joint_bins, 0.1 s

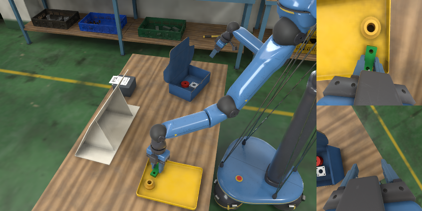R joints 5 -2 117 0 -90 0, 502 -250 122, 42 -4 -91, -8 -100 0, 69. L joints 51 27 63 -4 -85 39, 405 641 21, 0 11 -99, 100 -1 0, 28. Torso joints 721. Base. Camera 28 1171 1027, 40 -61 -69, -85 -52 -4

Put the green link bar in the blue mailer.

128 128 128 128 128 128 188 128 128 128 128 128 128 0 128 128 128 128
